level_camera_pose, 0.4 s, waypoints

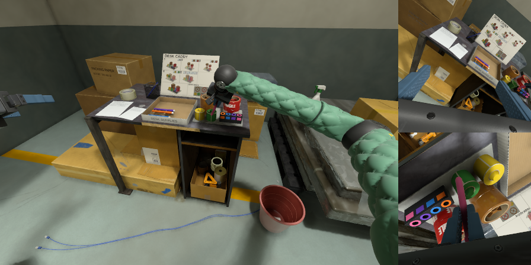R 90 356 742, -5 82 58, -89 -30 35, 11. L -459 198 393, 8 38 92, 94 -33 5, 110. Base. Camera 486, 0 59 81, 100 0 0
R523589435495582558411470535011 L385550348508538592594467505110 B500500500

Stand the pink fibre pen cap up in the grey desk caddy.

R544586431496567574401490504000
